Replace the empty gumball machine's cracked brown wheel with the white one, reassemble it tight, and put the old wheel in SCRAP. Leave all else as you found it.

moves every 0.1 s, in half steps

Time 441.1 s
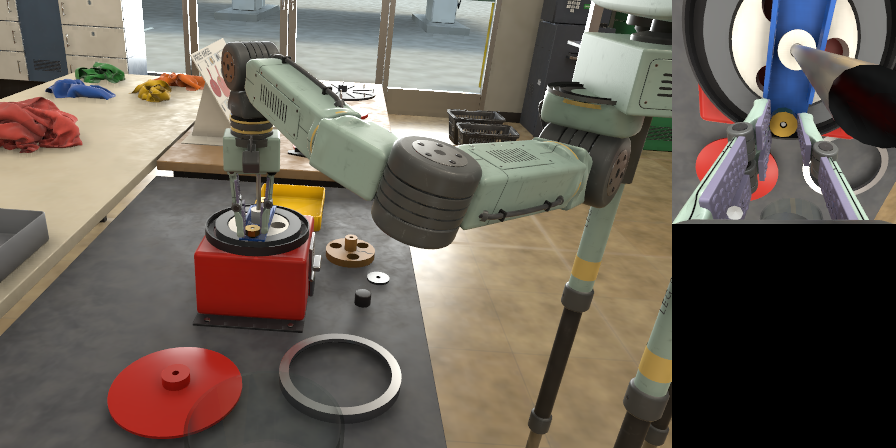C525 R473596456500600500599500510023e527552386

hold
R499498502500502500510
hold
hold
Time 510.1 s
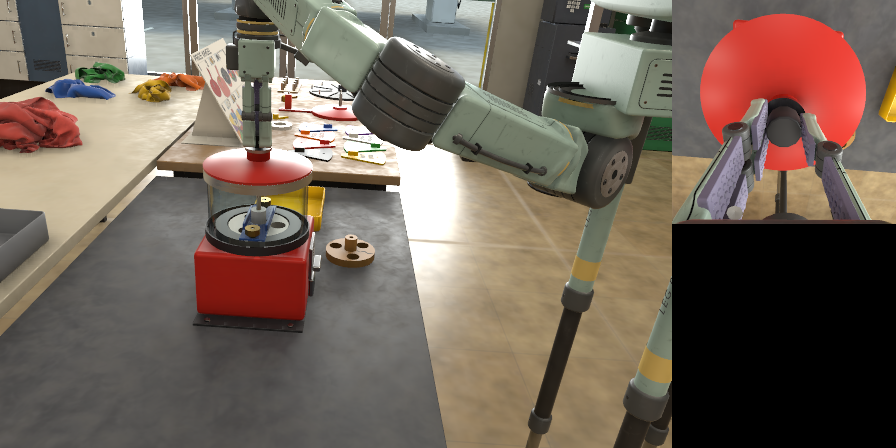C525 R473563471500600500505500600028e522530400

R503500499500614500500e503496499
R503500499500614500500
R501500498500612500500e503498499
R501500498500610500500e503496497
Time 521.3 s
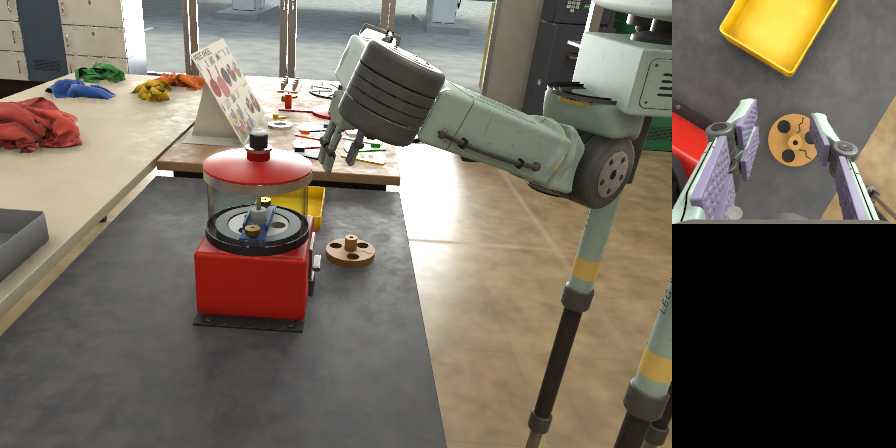C525 R508587518480591535588501548046e518531407

R545542500510418506500e475510544
R549542491510416508500e472502566
R551542485507418509500e464512589
R557550479505420510500e463510612
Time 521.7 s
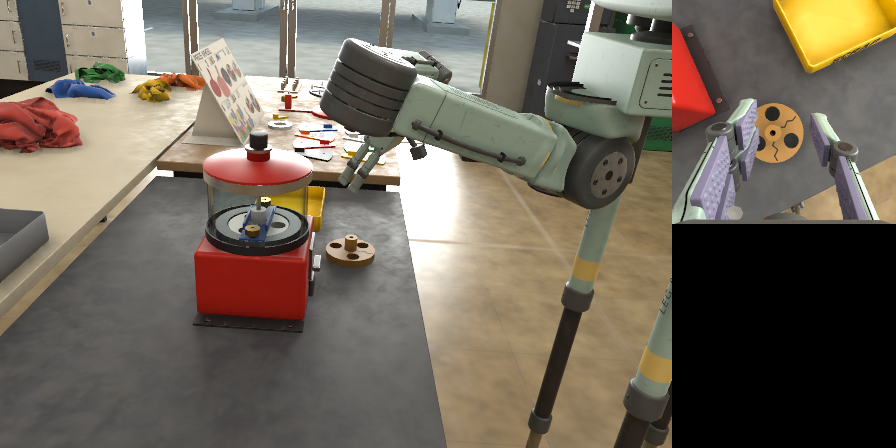C525 R517596517457587523547500588046e512533419

R562562477505424510500
R547568478503442510500
R526566482500464506500
R504556489499482502500
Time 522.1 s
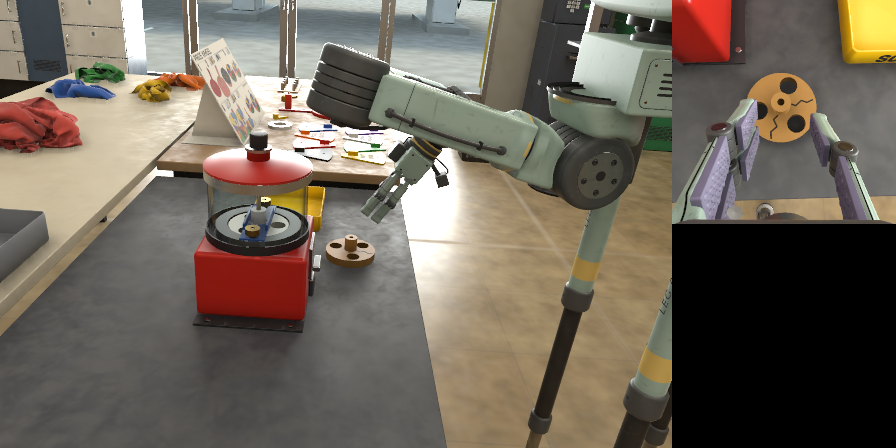C525 R527611512445584503505500600046e507536441

R491542495e498514512
R492522499e499502497
Re499504497
hold
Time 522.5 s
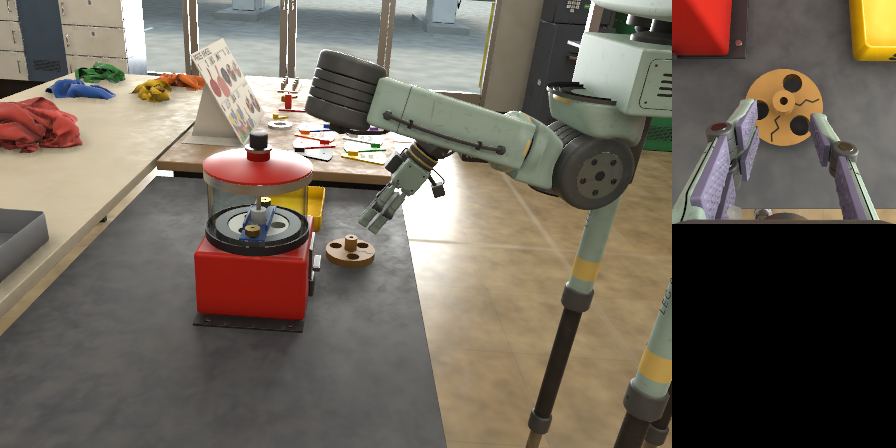C525 R526615512445584502504500600046e506538442

hold
R489514500500498500500
R480528501
R472542500
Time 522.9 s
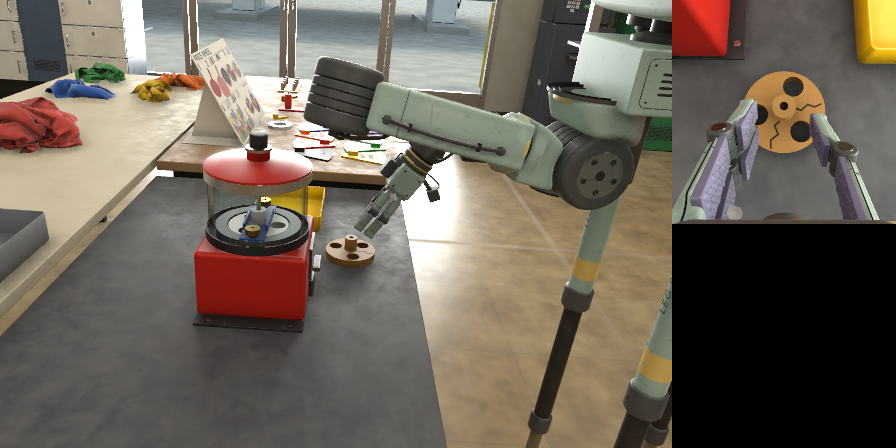C525 R523619512445584502503500600046e506540442

R472544500e497518492
R476536501e497512492
R482526502e498510495
R487520501
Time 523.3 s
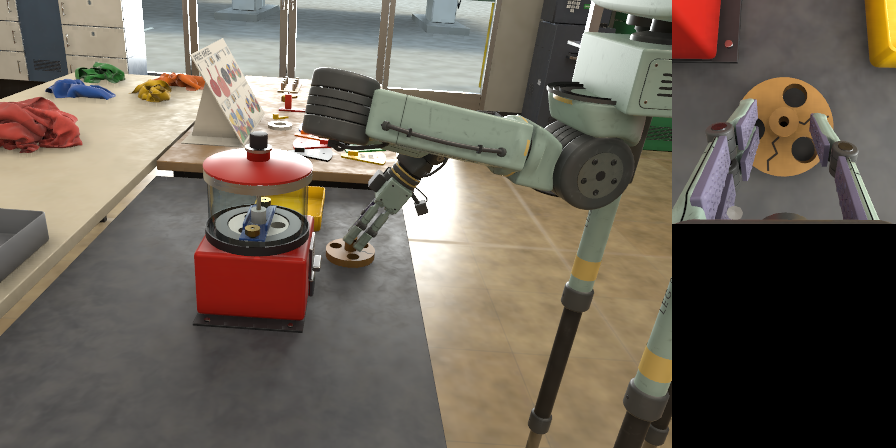C525 R518626512445584502503500600046e505544440

R491514501500500500460
R496508500500500500460
R500504500500500500460
R500500500500500500460
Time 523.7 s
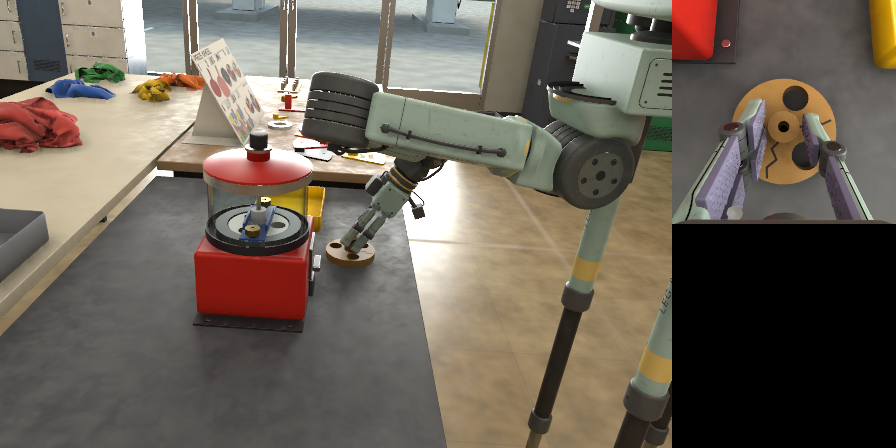C525 R518627512445584502503500600033e505545440

hold
hold
R500500500
hold
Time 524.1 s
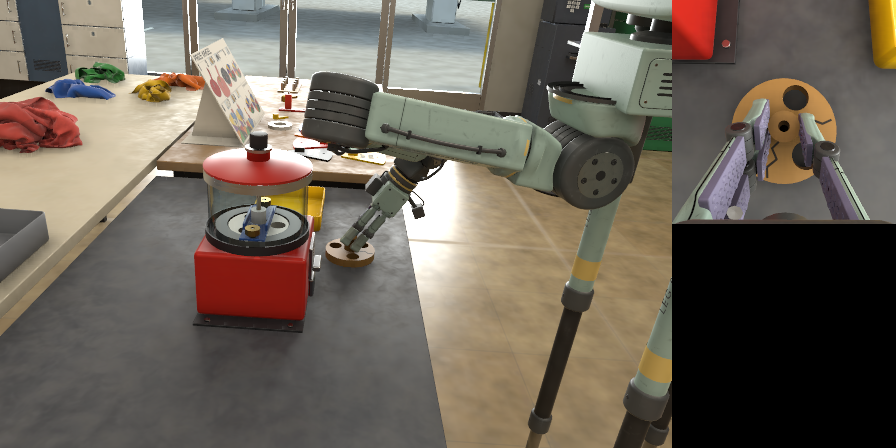C525 R518627512445584502503500600025e505545440

hold
R500484500
R500466500
R495446507e507464488
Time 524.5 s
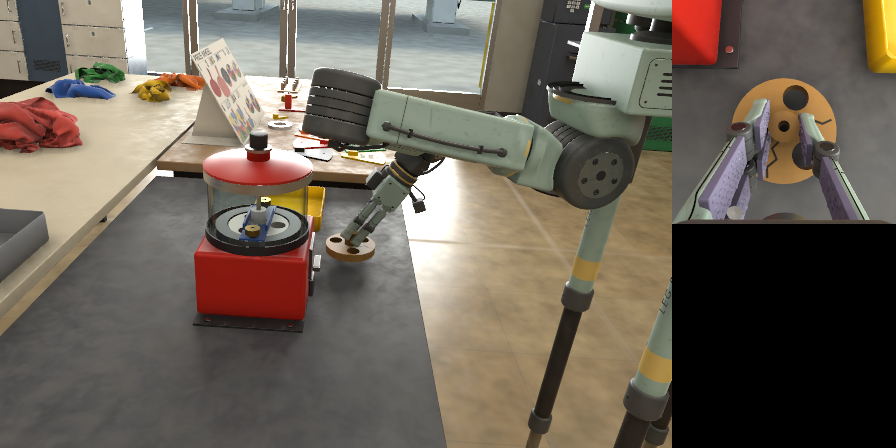C525 R518623512446584502503500600025e505544439

R489430517e510458495
R473422537e509458504
R459424557e508466518
R445434575500496500500e505476538
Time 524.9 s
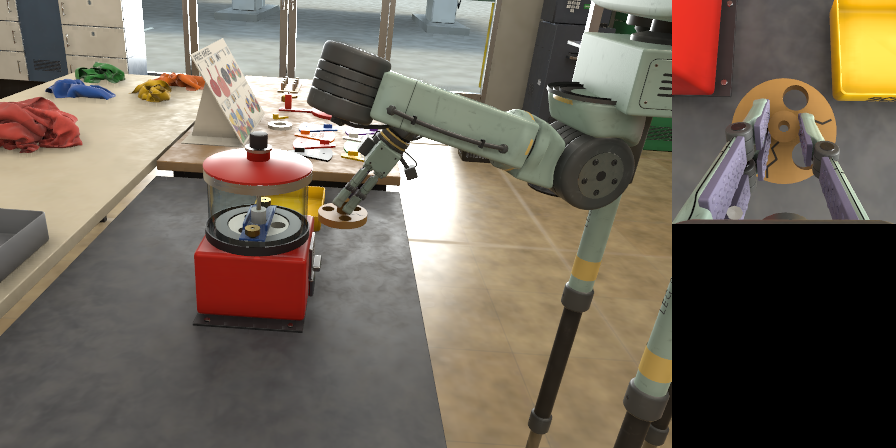C525 R511607521446584501503500600024e507535440

R438442588500490500500e503484559
R435456591501476503500e504492585
R434466594501462503500e506502605
R430484597501452503500e511516620
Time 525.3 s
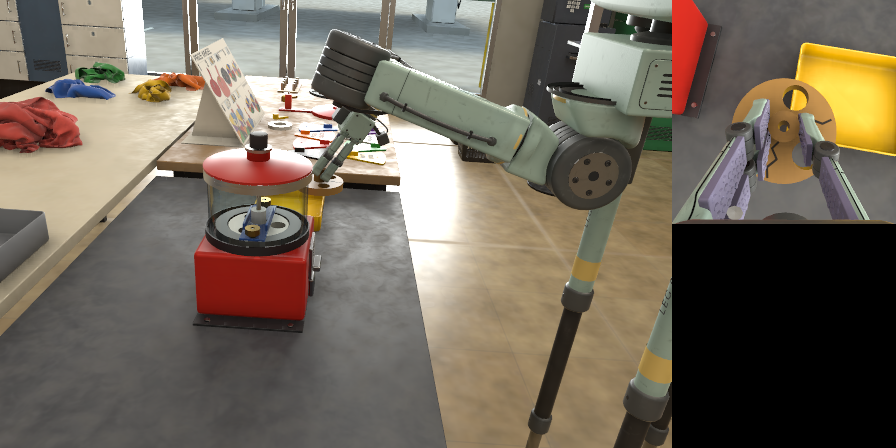C525 R498599541447584490482500598025e508534456

R430500597502448501500e519530629
R434516593501450503500e528538627
R440530584501456503500e535546621
R453546566501466503500e533548598
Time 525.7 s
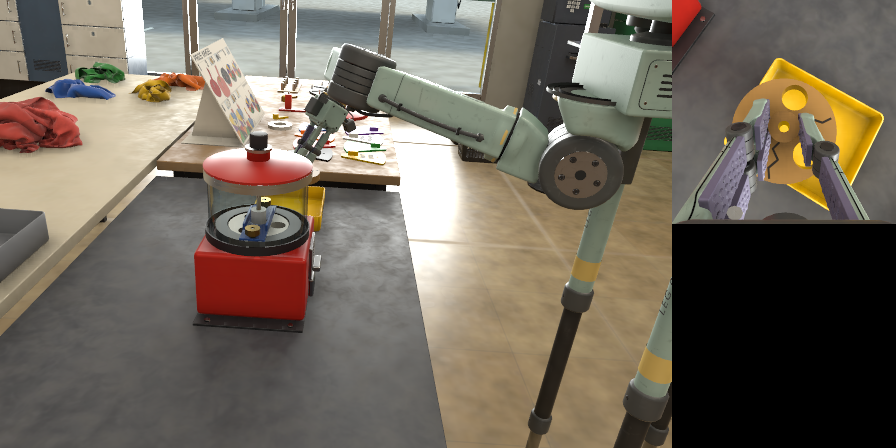C525 R486601557453584474453501588024e514541483

R466556545501478503500
R481552523
R492542510501498503500
R497524501
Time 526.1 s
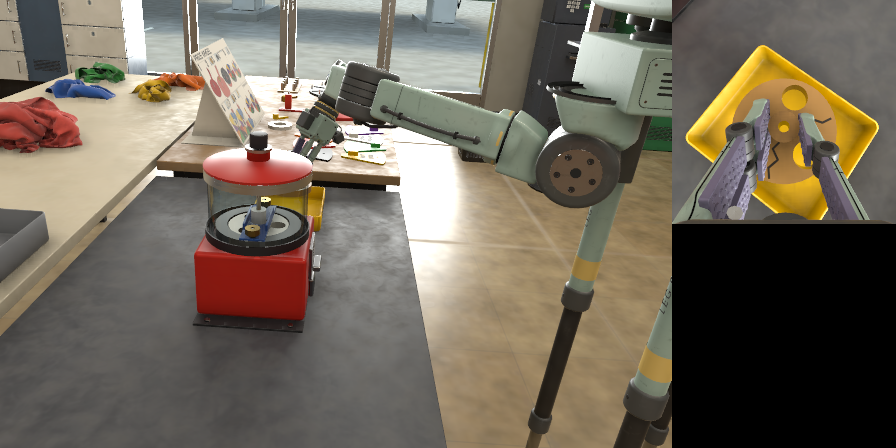C525 R482612564455584470444500583024e517549493

hold
hold
hold
R500516500
R500532500
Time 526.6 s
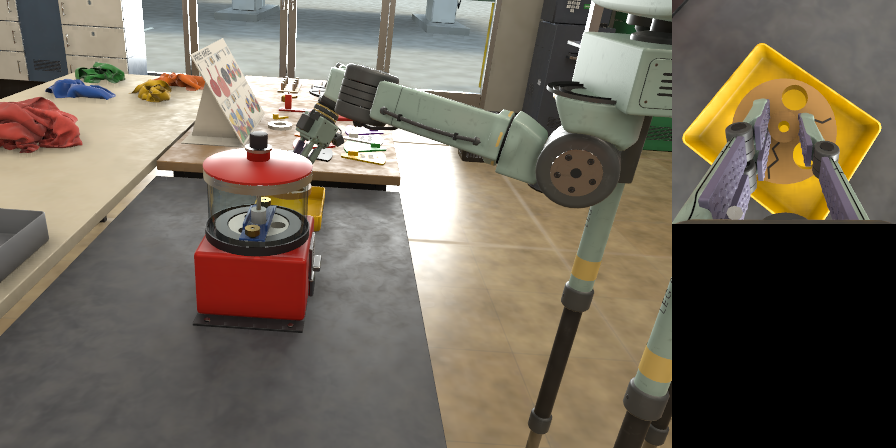C525 R481613564455584470444500583024e517550493

R500546500
R500550500e500522504
R500544500e502516507
R502532501
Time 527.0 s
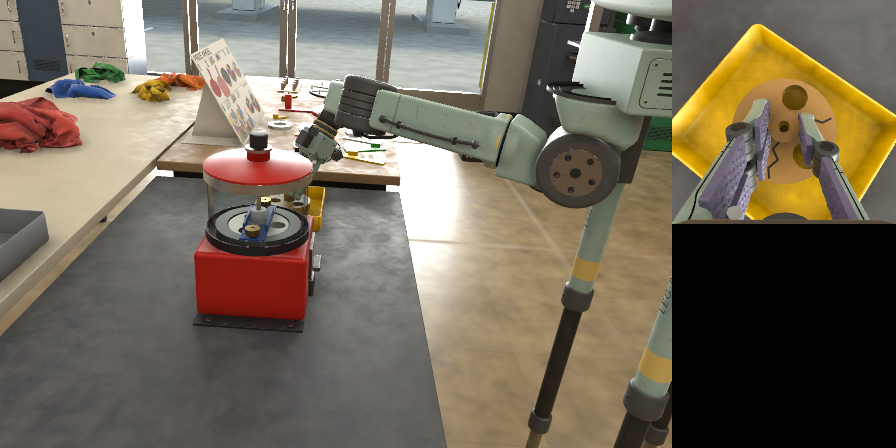C525 R481623563455584470444500583024e517555494

R502522501500500500500
R502514501
R500506500
hold
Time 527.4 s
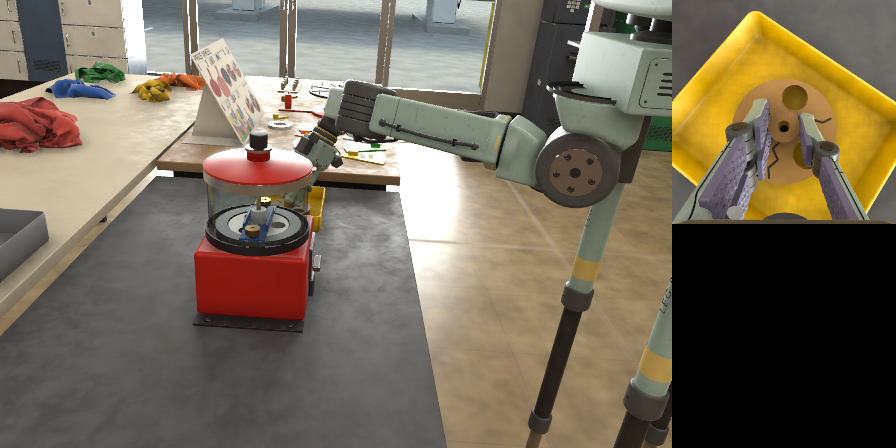C525 R481626564455584470444500583024e517557494

hold
R500500500500500500521
R500498500
hold
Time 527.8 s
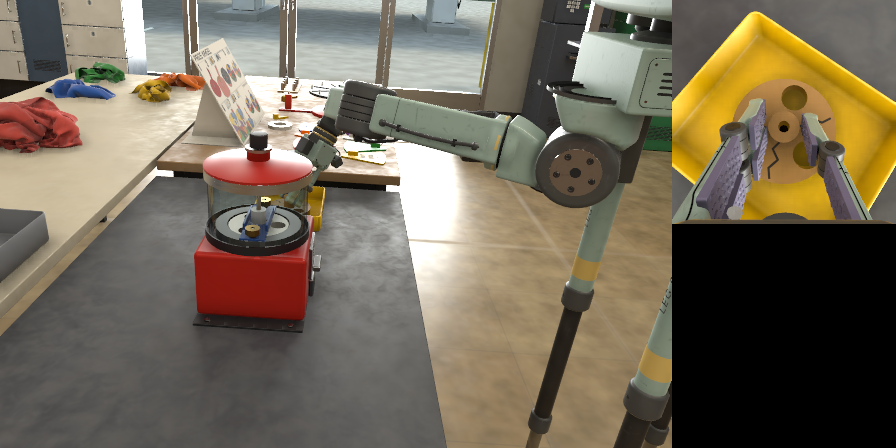C525 R481626564455584470444500583035e517557494

R502496501
R507488505
R513476509500500500524
R524458516
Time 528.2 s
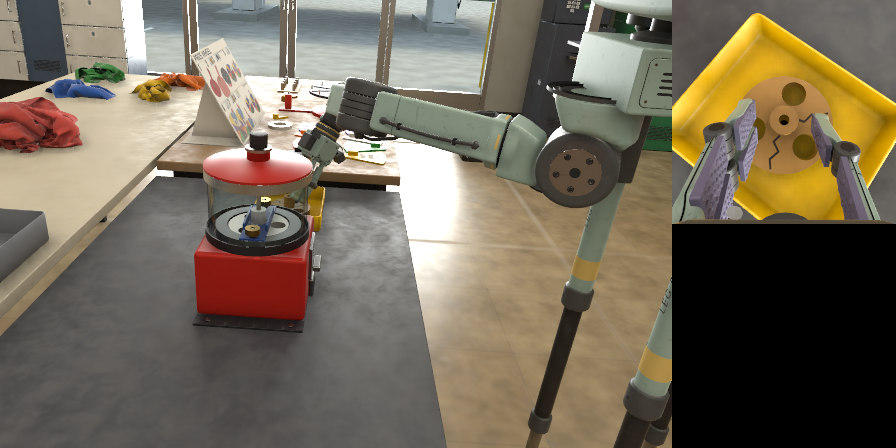C525 R483623565455584470444500583052e518556494

R529440520
R527422519e514458514
R518416514e513454509
R505414504e508456501
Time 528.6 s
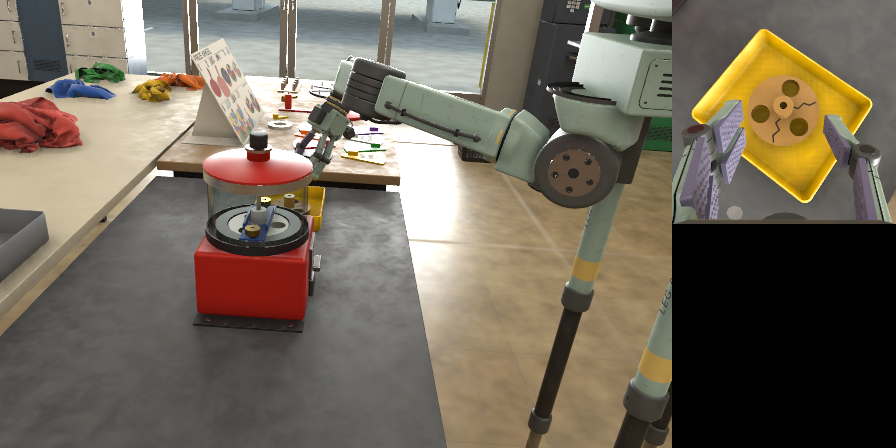C525 R488607568455584470444500583070e520548497

R493422495e504462495
R488438491e501468492
R490460492
R495482496
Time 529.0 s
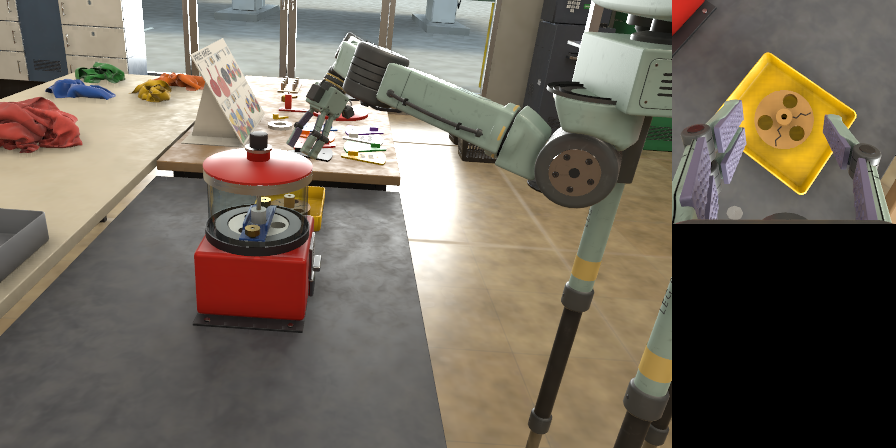C525 R487596567455584470444500583070e520541495

R498494499
hold
hold
hold
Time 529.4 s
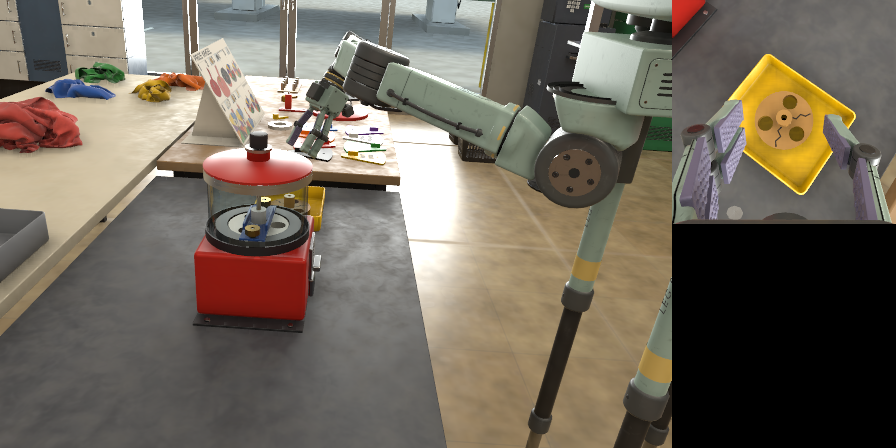C525 R486595567455584470444500583070e521541495

hold
hold
hold
hold
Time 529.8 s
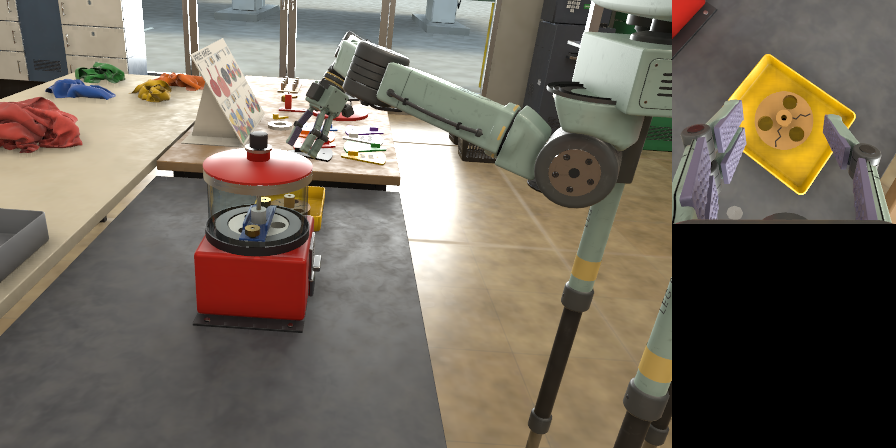C525 R486595567455584470444500583070e521541495

done
